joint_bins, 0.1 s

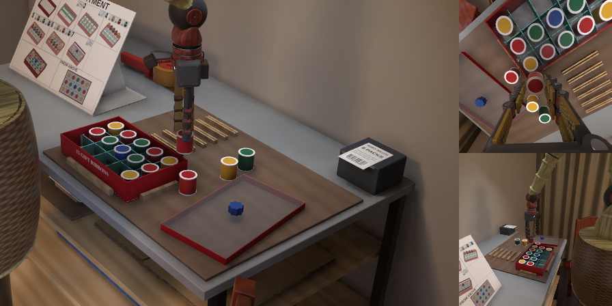R joints 26 8 56 84 0 31 14, 491 -224 134, 1 -1 -100, 64 77 0, 39. Torso joints 327. Base. Camera -626 -1236 913, 69 54 -49, 64 -76 7

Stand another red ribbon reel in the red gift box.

127 118 132 140 128 121 129 58 128 128 128 128
